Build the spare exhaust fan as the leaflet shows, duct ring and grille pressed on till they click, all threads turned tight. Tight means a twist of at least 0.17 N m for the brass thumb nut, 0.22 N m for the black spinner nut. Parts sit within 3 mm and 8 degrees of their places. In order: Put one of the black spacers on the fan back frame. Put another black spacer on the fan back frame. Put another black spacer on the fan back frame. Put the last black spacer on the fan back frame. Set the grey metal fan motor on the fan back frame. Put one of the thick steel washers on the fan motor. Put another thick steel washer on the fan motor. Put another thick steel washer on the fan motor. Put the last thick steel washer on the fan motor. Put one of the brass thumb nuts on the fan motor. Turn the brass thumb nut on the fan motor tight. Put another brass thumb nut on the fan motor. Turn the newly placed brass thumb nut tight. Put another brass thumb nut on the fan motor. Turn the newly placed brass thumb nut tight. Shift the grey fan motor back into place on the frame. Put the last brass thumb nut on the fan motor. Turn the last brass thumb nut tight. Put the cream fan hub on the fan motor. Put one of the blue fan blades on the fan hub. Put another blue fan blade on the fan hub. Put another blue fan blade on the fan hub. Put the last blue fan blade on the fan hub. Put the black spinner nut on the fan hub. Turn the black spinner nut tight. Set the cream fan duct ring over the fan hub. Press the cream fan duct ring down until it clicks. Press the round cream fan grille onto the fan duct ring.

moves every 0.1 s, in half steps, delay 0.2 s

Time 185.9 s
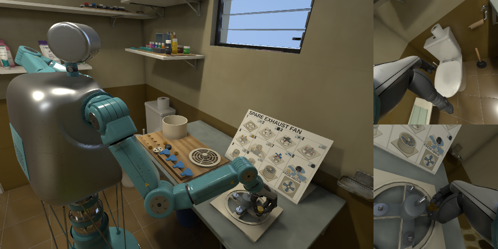C525 R579644381500600500600500498017t514531624i524563625m506562624e488617364 L369616558500600500472500404095t515512623i521394624m504394625e301533512

R501498502499474498500t501499500i500502500m500502500
R500500500498418499500i500502500
R501500498500400500500t501500500
R501500498500398500500e512466439
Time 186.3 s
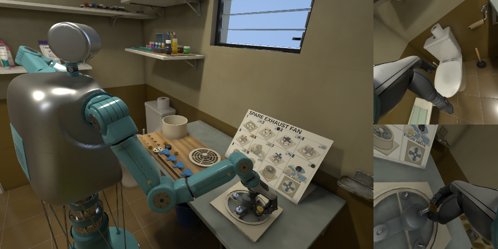C525 R579644381500600500599500484021t513528624i524564625m507564624e488619371 L369617558500600500472500404095t515512623i521394624m504394625e301533512

R500500500500398500500
R500498500502398501500
R502498501502398501500t501500500i500501500m500501501
R502498501502400501500m500502501
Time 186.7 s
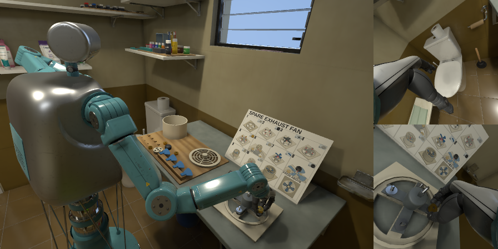C525 R579644381500600499584501554022t514528624i523565625m507564624e490612358 L369616558500600500472500404095t515512623i521394624m504394625e301533512

R502500501502404501500t502506499i500499500m500499500
R501498498501440498500t501511498i500496500m500496499
R501498498501512498500t501514497i500495499m500495498
R500500500500568500500e443558481
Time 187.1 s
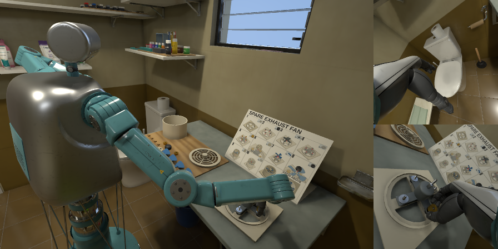C525 R579644381499600500530500595022t516528624i523565625m507565625e503598357 L369616558500600500472500404095t515512623i521394624m504394625e301533512

R500500500500594500500t500512497i499496499m499495499
R502498501500602500500m499494498
R502498501501604498500e446558517
R502500501501604498500t501512497
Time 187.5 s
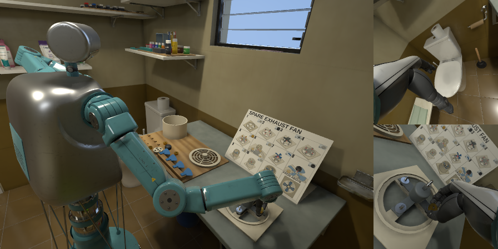C525 R579644381499600500570501572017t516531624i523563625m506563625e496605355 L369616558500600500472500404095t515512623i521394624m504394625e301533512

R501500498501604498500
R501498498498604499500t501508498i500498499m500497499
R502498499498604499500t500502500i500499500m500499500
R502498499498578499500t500499500i500501500m500501500
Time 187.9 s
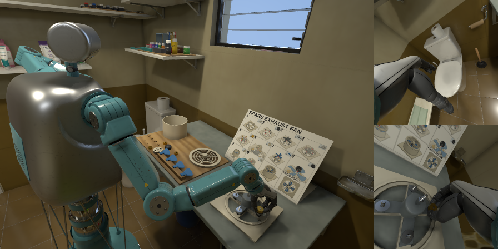C525 R579644381500600501600500505017t516531624i523563625m506563625e488615361 L369616558500600500472500404095t515512623i521394624m504394625e301533512

R500500500500504500500t500499500
R500502500500434500500t500499500i500502500m500502500
R501500498500402500500
R501498498500396500500t499499499
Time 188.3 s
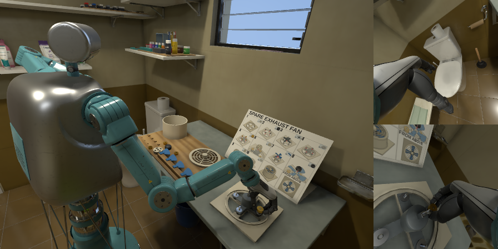C525 R579644381500600500597500476021t516528625i523564625m506564625e489618370 L369617558500600500472500404095t515512623i521394624m504394625e301533512

R500500500501396498500
R500500500502396499500e531454463
R500498500502396501500
R501498502502398501500t500503500i500498500m500497500
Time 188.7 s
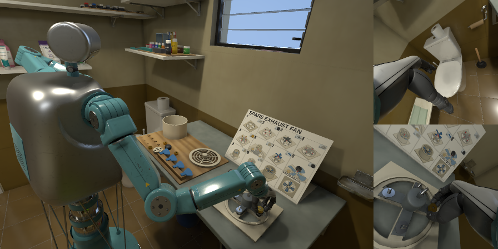C525 R579644381500600499588501548023t515527624i523565625m506565625e490612356 L369616558500600500472500404095t515512623i521394624m504394625e301533512

R502498501502402501500i500497500
R500498500502418499500
R500498500502482499500i500501500m500500499
R500498500500550500500t500507498i500499499m500498499
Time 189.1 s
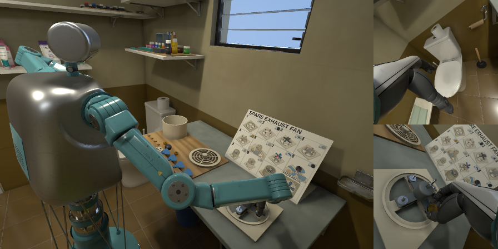C525 R579644381499600500535500594020t516528624i523563625m506563625e502599356 L369616558500600500472500404095t515512623i521394624m504394625e301533512

R499500498500588500500t500512497i499497499m500496499e431566473
R498500499500600500500m500496499
R500500500500602500500i499495499m500494498
R502500501501602498500t502510498i499494499e457552522
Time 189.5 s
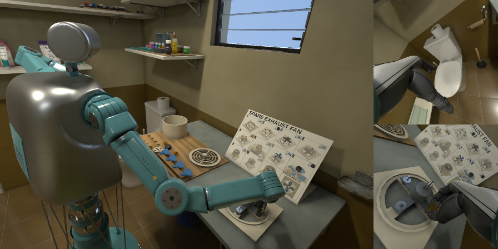C525 R579644381500600500565500576018t515531624i523563625m506563625e498602354 L369616558500600500472500404095t515512623i521394624m504394625e301533512

R500500500501602498500m500493498
R500500500500602500500t502509498m500495499
R500500500500602500500t501504499i500498499m500498499
R500500500500600500500t499500500i500501500m500501500
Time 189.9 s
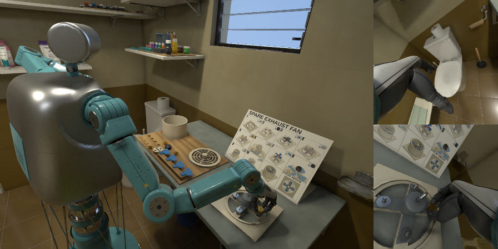C525 R579644381500600500599500513017t515531624i523563625m506562625e488614357 L369617558500600500472500404095t515512623i521394624m504394625e301534512

R500500500498570499500t499499500m500502500
R500500500498530501500t500498500i500502500m500502500
hold
R500500500500500500500
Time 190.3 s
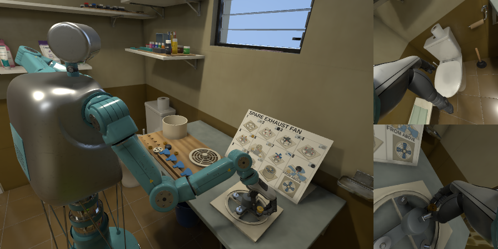C525 R579644381501600500590499456020t514529624i523564625m506564625e489618371 L369617558500600500472500404095t515512623i521394624m504394625e301533512

hold
hold
R500502500499458502500
R500502500499418502500
R501500498500400500500
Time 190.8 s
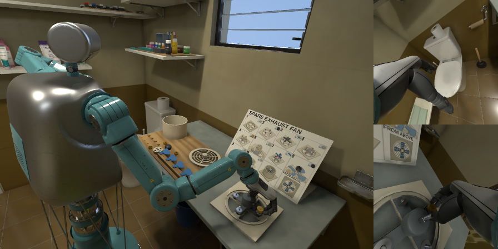C525 R579644381501600500589499455022t515528624i524565625m506565625e490618371 L369616558500600500472500404095t515512623i521394624m504394625e301533512

R502498501501398498500m500501500
R502498501502396499500i500501500
R500498500502396501500m500501500e531452461
R501498498502398501500m500501500
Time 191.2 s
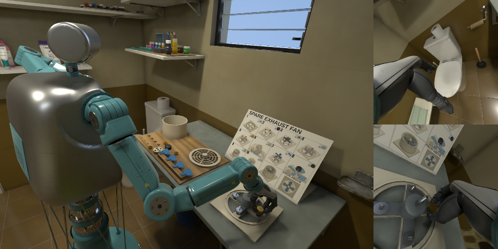C525 R579644381500600499598500518023t515528624i524565625m506565625e488614358 L369616558500600500472500404095t515512623i521394624m504394625e301533512

R502498501502398501500t500502500i500498500m500497500
R502498501502402501500i500499500m500499500
R502498501502410499500t500506498i500498499m500497499
R500498500501466498500t501511497i499496499m500497498
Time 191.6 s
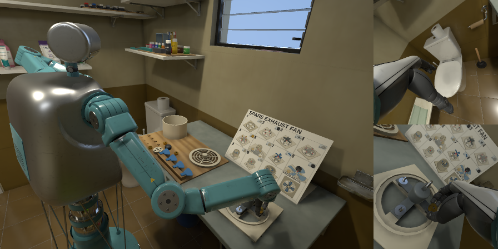C525 R579644381499600499560501580023t515528624i524566625m506566625e497603353 L369616558500600500472500404095t515512623i521394624m504394625e301533512

R500498500500536500500t501512497i499496499m500496498
R500498500500580500500t500512497m500496499e436558468
R500498500501596498500i500496499
R500498500501602498500t502511497m500496499
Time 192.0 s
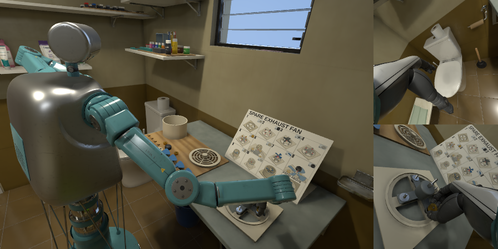C525 R579644381500600500539500592018t515530624i523563625m506563624e502597354 L370616558500600500472500404095t515512623i521394624m504394625e301533512

R500498500501604498500i500495499e453550512
R502498501500604500500t503512497i499495499m499495498
R502498501500604500500
R502498501499602498500t501506498i499498499m500498499
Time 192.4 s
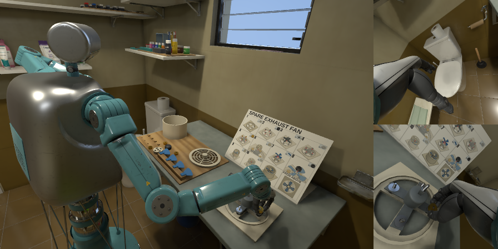C525 R579644381500600500590500544017t515531624i524563625m507563624e490609352 L369616558500600500472500404095t515512623i521394624m504394625e301533512

R502498501499602498500t499500500i501500500m501501500
Rt499499500i500501500m501502500
R500498500498482499500t500499500i500502500m500502500
R501500498498422499500
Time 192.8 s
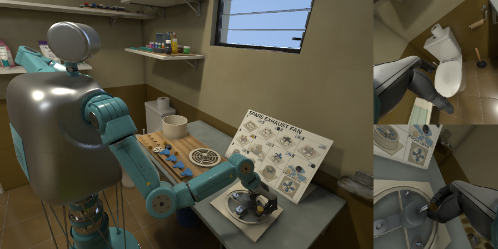C525 R579644381500600501596500473018t514530624i524564625m506563624e489616364 L369616558500600500472500404095t515512623i521394624m504394625e301533512

R501500498500400500500i500501500m500501500
R500500500500396500500
R500498500500396500500e522458456
R501498498500398500500
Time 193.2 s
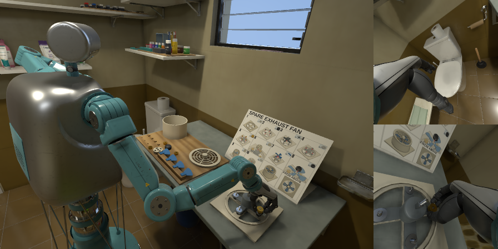C525 R579644381500600500600500509022t515528624i524565625m506565624e488613357 L369616558500600500472500404095t515512623i521394624m504394625e301533512

R502500499502398501500
R502498501502400501500t501503500i500497500m500497501
R502498501502406499500t501504499i500499500m500499500
R500498500502430499500t501510498i499498499m500498499
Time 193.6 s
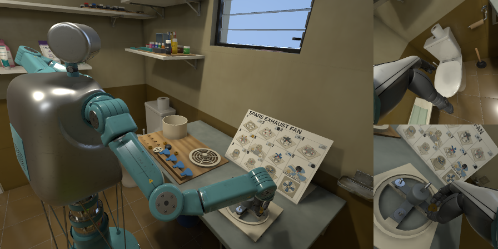C525 R579644381499600499567501574022t515528624i524565625m507565624e495603351 L369616558500600500472500404095t515512623i521394624m504394625e301533512

R500498500500498500500t501513496i499497499m499497498e501504511
R500500500499560502500e449550480
R500500500500592500500t500512497i500496499m500497499
R499498502500602500500
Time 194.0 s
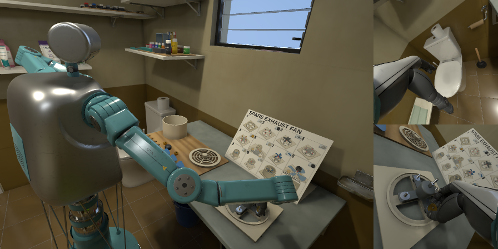C525 R579644381500600500532500595019t516530624i523564624m506563624e504595355 L370616558500600500471500404095t515512623i521394624m504394625e301533512

R499498502501604498500i499495499e444552502
R500500500501604498500t502511497
R502498501501604498500t503511497
R502500501500602500500t502508498i499497499
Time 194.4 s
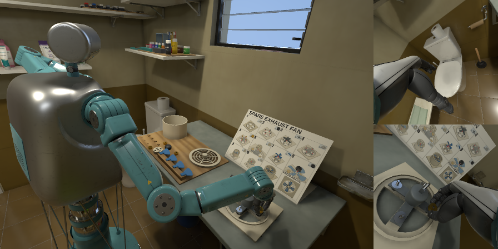C525 R579644381499600500585501553017t514531624i524564625m506563624e491607351 L369616558500600500472500404095t515512623i521394624m504394625e301533512

R502500501500602500500t500503500i500499500m500499500
R502498501498590499500t499500500i500501500m500501500
R502498501498522499500t500499500m500502500
R500500500498448499500i500502500
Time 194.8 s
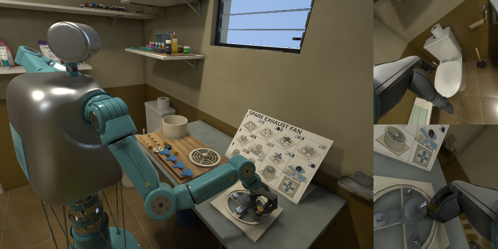C525 R579644381499600501598501482018t514531624i523564625m507563624e489615362 L369616558500600500472500404095t515512623i521394624m504394625e301534512

R501500498498408499500i500501500
R501500498500398500500
R500500500502396501500i500499500
R500500500502398501500m500499500e528456466
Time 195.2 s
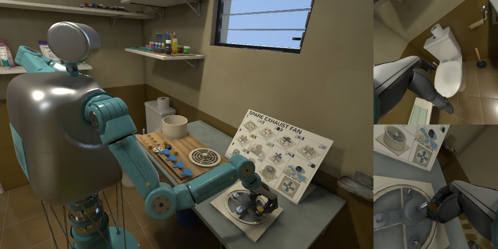C525 R579644381500600500600500500021t514529624i524566625m507565624e488613358 L369616558500600500472500404095t515512623i521394624m504394625e301533512

R501500498502398499500t499501499
R502498501502398499500t501500500m500500501
R502498501500404500500t501502500m500502501
R500500500500412500500t501507499i500498500m500499500
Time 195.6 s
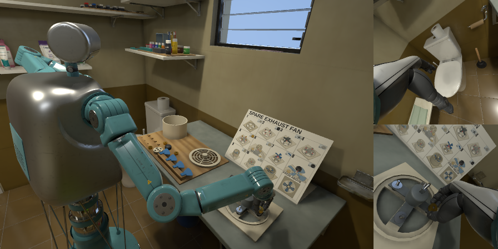C525 R579644381500600500574500568021t514529624i524565625m507565624e494604350 L369617558500600500472500404095t515512623i521394624m504394625e301533512

R500498500500460500500t500513497i500496499m500496499e535476530
R502498501500528500500t500513496i499496499m500495498
R500500500500578500500t500513497i499495499
R500500500500598500500m499496499e427562470
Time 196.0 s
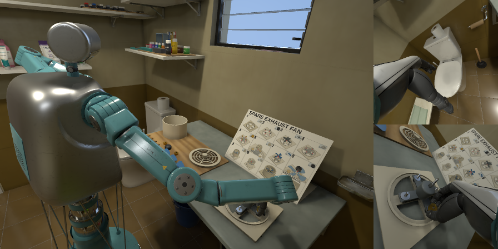C525 R579644381500600500528500596019t517530624i524564625m507564624e505594356 L369616558500600500471500404095t515512623i521394624m504394625e301533512

R500500500501602498500
R502500501501602498500
R502500499500602500500m500495498e467546531
R502500499500602500500t501511496
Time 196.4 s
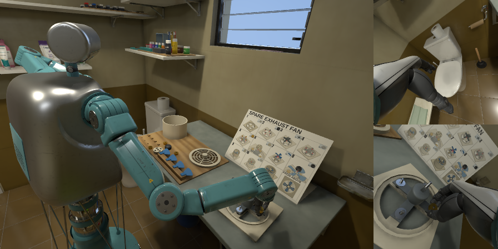C525 R579644381500600500579500561017t516532624i523563625m506564625e493606351 L369617558500600500472500404095t515512623i521394624m504394625e301533512

R502500499500604500500t500506498i500497499m500497499
R501500498498604499500t500501500i500499500m499500500
R501498498498584499500t500499500i500501500m500501500
R501498498498544499500t500499500i500502500m500502500
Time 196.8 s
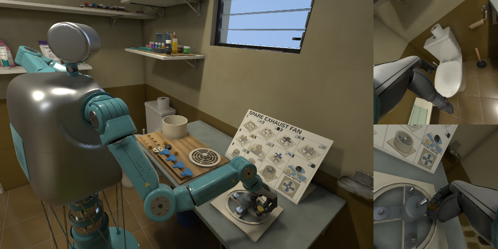C525 R579644382500600501600500492017t516531624i524563625m506564624e488614360 L369616558500600500472500404095t515512623i521394624m504394625e301533512

Rt500499500i500503500m500503500
Rt500499500
R500502500500500500500m500500501
Rm500499500
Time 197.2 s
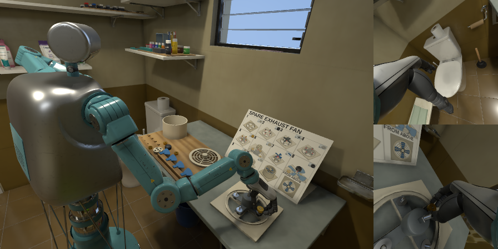C525 R579644381500600500589500455022t516529625i524565625m506566625e491616368 L369616558500600500472500404095t515512623i521394624m504394625e301533512

R500500500500496500500i500499500
R500502500500462500500
R500502500500424500500
R500500500500404500500
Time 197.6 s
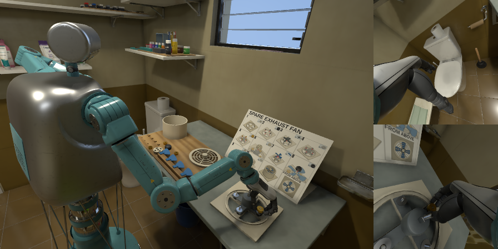C525 R579644381500600500591500459023t516528625i524566625m506566625e491616368 L369617558500600500472500404095t515512623i521394624m504394625e301533512

R502498501500398500500
R502498501500396500500t500499500i500501500
R500498500502396499500
R500498500502398499500t500499500e541452484
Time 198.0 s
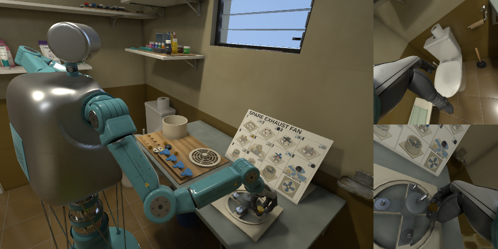C525 R579644381499600499597501525023t516528625i524566625m506566625e489612355 L369616558500600500472500404095t515512623i521394624m504394625e301533512

R502498501502398501500t500503500i500498500m501499501
R502498501502404501500t500503499i500499500m501501500
R502498501502410501500t500507498i499497499m500498499
R500498500501452498500t499501500i500499500m500499500e541470532
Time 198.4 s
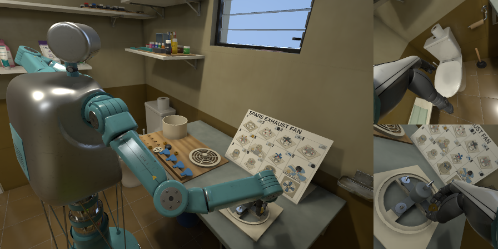C525 R579644382500600500554501584022t516528625i524566625m506566625e497601351 L369616558500600500472500404095t515512623i521394624m504394625e301533512

R501496498501522498500t500505499i500498500m500497500
R500500500500574500500t500510497i500497499m500496499
R501500498500596500500t500514496i499495498m500495498e430562469
R500500500500602500500t501512497
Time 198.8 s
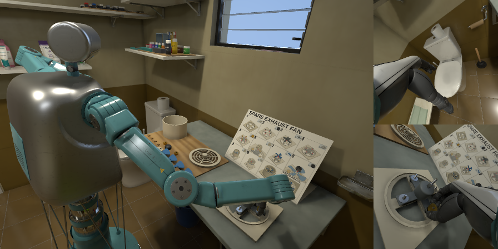C525 R579644381500600500543500590019t516530624i524564625m507564625e503596355 L369616558500600500472500404095t515512623i521394624m504394625e301533512

R500498500500602500500m499494498
R500498500501602498500e466546526
R502500501501602498500i499495499
R502500499500604500500t501506499i500497500m500497499
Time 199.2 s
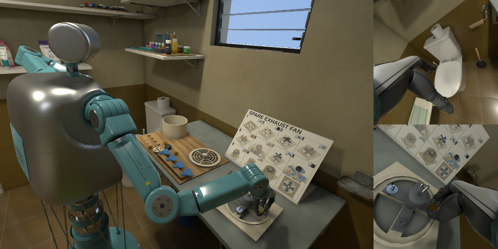C525 R579644381499600500592501539017t515532624i524563624m506564625e491607351 L369616558500600500472500404095t515512623i521394624m504394625e301533512

R502498499500604500500t500501500i500499500m501500500
R501498498498572499500t500499500i500501500m501502500
R501500498498496499500i500502499m500503500
R501502498498430499500t501500500
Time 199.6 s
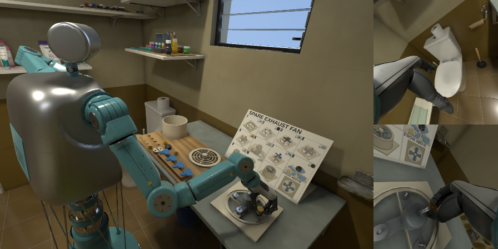C525 R579644382500600501595500469019t515530624i524563625m506564625e489615363 L369617558500600500472500404095t515512623i521394624m504394625e301533512

R501500498500402500500i500501500
R500500500500396500500t500500499
R500500500500396500500t499501499i500499500
R501500498502396501500e534452472
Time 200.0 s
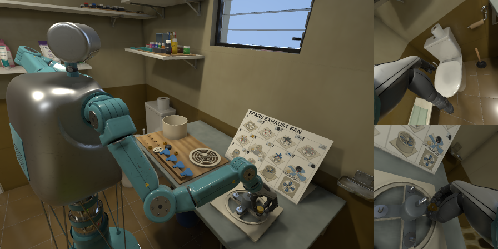C525 R579644381500600500599500514022t516529625i524565624m506566625e488613356 L369616558500600500472500404095t515512623i521394624m504394625e301533512

R501500498502396501500
R502498501502400501500t500502501i500499501m500497501
R502498501502406501500t500498500i500498501m500496500
R502498501502420501500t500499500i500500501m500499500
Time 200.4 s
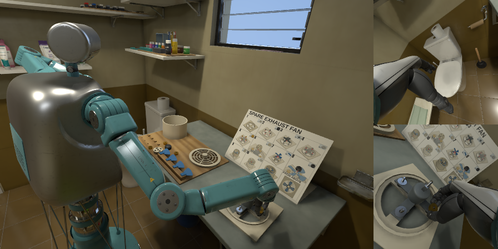C525 R579645381500600499563501578021t515529624i524564624m506566625e495603350 L369616558500600500472500404095t515512623i521394624m504394625e301533512

R500498500500480500500t500505499i499500500m500500499e516490519
R501498498500546500500t501510498i499498499m500498499
R499500498500586500500t501514496i499496498m500496498
R498500499501600498500t502512497e429558471
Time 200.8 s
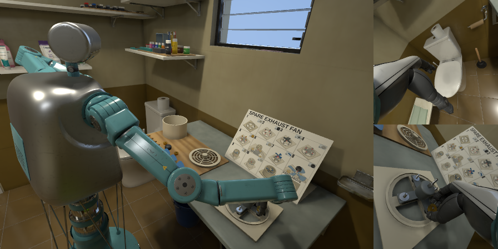C525 R579644382500600500535500594020t515529624i524564625m506564625e505594356 L370616558500600500471500404095t515512623i521394624m504394625e301533512

R500498500501602498500t502511497i499494498m500495498
R500498500501602498500
R502498501500602500500e474546535
R502498501500602500500t502510498i499494499m500496499
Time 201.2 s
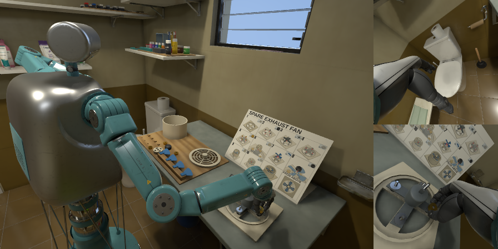C525 R579644381500600500587500549017t514532624i524564625m506563624e492605350 L369616558500600500472500404095t515512623i521394624m504394625e301533512

R502498501501604498500t501504499i500497500m500499500
R500498500499600498500t500500499i500501500m500501500
R500498500498544499500t500499500i500502500m500502500
R502500501500464500500m500502500
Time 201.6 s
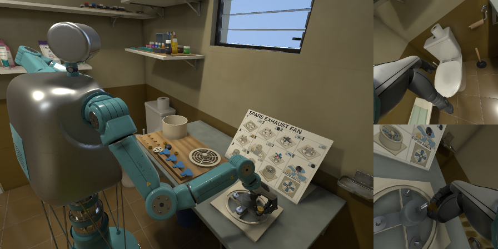C525 R579644381500600501597500477018t514531624i524564625m506562624e489614360 L369616558500600500472500404095t515512623i521394624m504394625e301533512

R502500501500414500500t501500500
R500500500500400500500i500499500
R500500500500396500500i500499500
R500500500500396500500
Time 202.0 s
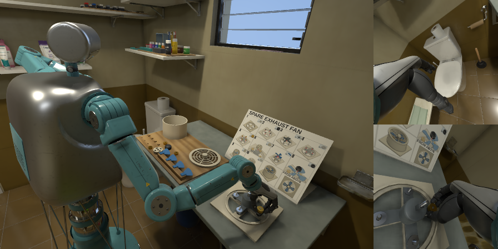C525 R579644381500600500600500503021t514529624i524566625m506565624e488613358 L369616558500600500472500404095t515512623i521394624m504394625e301533512

R501500498502398501500e540450482
R502500499502398501500t500499500m500501501
R502500501502400501500t501500500
R499500502500406500500t501505499i500498499m500499500
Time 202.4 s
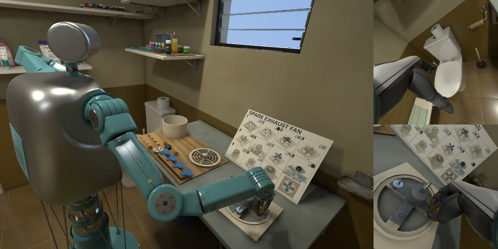C525 R579644381500600500571500570021t515529624i524565625m506565624e493604349 L369616558500600500472500404095t515512623i521394624m504394625e301533512

R500498500500442500500t501511498i499495499m500496499
R500496500500510500500t500513497i499495499m500495498e490514497
R500498500500566500500t500512497e444552469
R501498498500594500500t500512497i499495499m500496499
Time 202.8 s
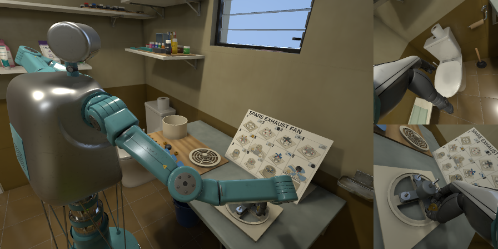C525 R579644381500600500528500596019t517530624i524563625m506564625e506593355 L369617558500600500472500404095t515512623i521394624m504394625e301533512

R502498499501602498500
R502498499501602498500i499494498m500494498e449550499
R502498499501602498500t501512497
R502500499500602500500
